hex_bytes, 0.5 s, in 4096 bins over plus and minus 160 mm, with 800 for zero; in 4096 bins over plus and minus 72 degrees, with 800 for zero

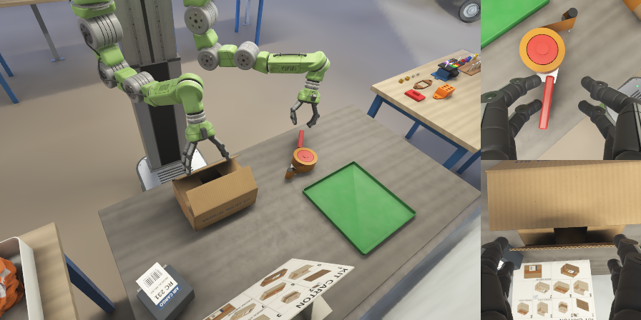R -69 695 622, 21 90 -37, 87 0 50, 126, tips 19 -74 146, 18 74 147, -18 73 147, -18 -74 147. L 327 748 934, -11 90 -43, -99 -7 12, 50, tips 18 33 146, 18 -33 147, -18 -33 147, -18 33 147. Base. Camera 910, 5 73 68, 100 -7 0

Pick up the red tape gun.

8008008008008008000008008008008008008008008008008008008005726FF9F78048368B79BB800800800800800800800800800800800800800800800
